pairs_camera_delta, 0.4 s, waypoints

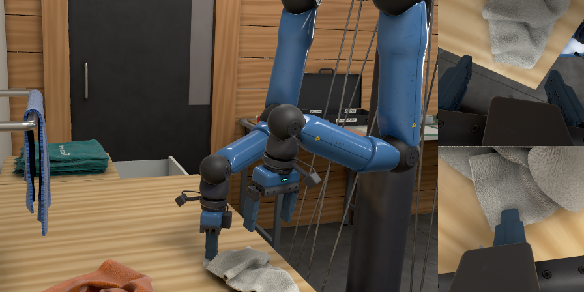R -19 274 1274, -4 97 23, -16 23 -96, 0. L 107 160 1088, -13 93 35, 82 -10 57, 94. Base. Camera 1384, 4 -97 -23

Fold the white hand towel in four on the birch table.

R: position x=+0 y=+0 z=+0 grip=+40 | L: position x=+0 y=+0 z=+0 grip=-1 | base forward=+0 left=+0 turn_left=+0.0
